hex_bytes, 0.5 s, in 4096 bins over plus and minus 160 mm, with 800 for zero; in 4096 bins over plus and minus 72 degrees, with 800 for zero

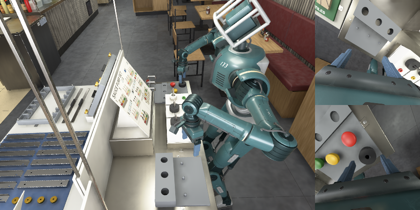R 147 840 1410, 0 100 0, 43 0 90, 73. L 98 662 581, 0 100 -1, -34 1 94, 90. Base. Camera 913, -4 61 79, 100 6 0

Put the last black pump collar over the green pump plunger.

7FE8059E78008008005508008008008008008002E3800800800
